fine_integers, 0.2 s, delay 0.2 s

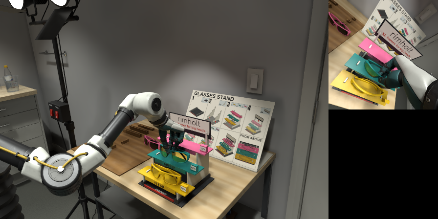R 511 -562 158, -5 -2 -100, 98 -22 -4, 2, tips 15 37 125, 24 53 126, 6 55 125, -10 42 58, -22 41 52. Base. Camera -175 -1000 582, 79 52 -31, 54 -84 -5
51072,-56169,15764,-24377,-19550,779,156,1509,3749,12478,2372,5341,12582,596,5468,12527,-1015,4200,5757,-2157,4111,5240,0,0,0

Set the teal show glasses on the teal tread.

51328,-56275,15023,-24046,-19553,711,0,1585,4593,12195,2259,4862,12406,573,5127,12323,-1057,4150,5803,-2120,4112,5239,13,17,1
